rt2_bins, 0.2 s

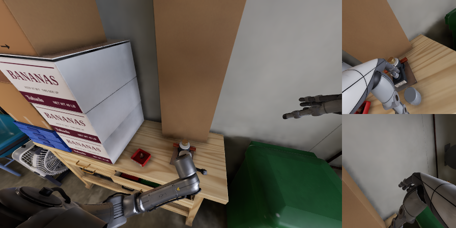R 571 -254 563, 53 60 -60, 77 -64 4, 104, tips 9 -10 133, 25 112 135, 7 113 135, -11 113 131. L 503 63 120, 0 0 -100, -98 -19 0, 104, tips 9 10 133, 26 -112 135, 7 -112 135, -11 -44 71. Camera 136 26 789, 74 26 -62, 33 -94 0

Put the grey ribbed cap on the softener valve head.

0 128 128 128 128 128 128 0 128 128 128 128 128 128 128 128 128 128 128 128 128 128 128 129 128 128 1 128 128 128 128 128 128 128 128 128 128 128 128
